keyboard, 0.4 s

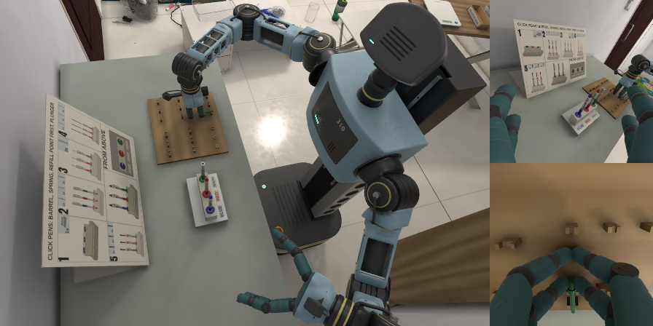R -73 846 621, 7 100 2, -26 0 97, 0, tips 18 -7 132, 19 8 132, -19 10 132, -19 -10 132. L 107 568 73, -79 30 54, 45 -32 83, 112, tips 19 66 131, 19 -66 131, -19 -66 131, -19 66 131. Base. Camera 875, 11 88 45, 99 -12 0

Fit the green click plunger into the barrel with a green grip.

R> d2 r38 s11 k4 q3 j2 index 0 -1 -1 middle 0 -3 -1 ring 0 3 -1
